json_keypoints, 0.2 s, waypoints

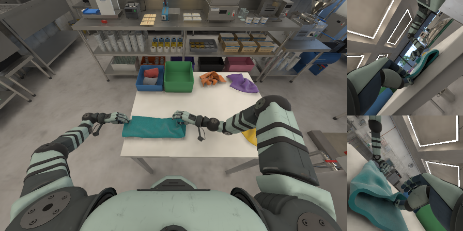R 472 -14 842, 25 70 -67, 22 63 74, 32, tips 13 17 104, 18 61 105, 3 61 105, -10 62 102. L 476 280 814, 5 -77 -64, -5 64 -77, 0, tips 12 -31 106, 16 -43 106, 4 -43 107, -11 -38 102. Base. Head 0 56. Camera 126 1 1409, 56 0 -83, 0 -100 0
{"right": {"points": [441.8, -98.0, 922.5, 466.3, -30.7, 822.8, 477.7, 2.1, 861.1], "thumb": [13.1, 16.5, 104.3], "index": [17.7, 60.7, 104.9], "middle": [3.4, 60.9, 105.4], "ring": [-10.3, 61.5, 102.4]}, "left": {"points": [470.2, 372.0, 890.9, 475.5, 286.4, 806.3, 476.5, 273.7, 821.7], "thumb": [11.6, -30.8, 105.6], "index": [15.9, -43.1, 105.6], "middle": [3.9, -43.2, 106.9], "ring": [-10.5, -37.9, 101.7]}, "base": [0.0, 0.0, 0.000], "head": [0.000, 0.978]}

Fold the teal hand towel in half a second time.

{"right": {"points": [441.9, -99.3, 921.8, 467.1, -29.7, 824.7, 476.9, -1.4, 857.8], "thumb": [13.1, 19.5, 104.3], "index": [17.7, 57.5, 104.9], "middle": [3.4, 55.9, 105.4], "ring": [-10.3, 56.5, 102.4]}, "left": {"points": [470.1, 371.9, 890.6, 475.4, 286.4, 806.0, 476.4, 273.6, 821.4], "thumb": [14.4, -53.5, 96.2], "index": [16.0, -28.1, 98.8], "middle": [4.0, -34.4, 101.9]}}
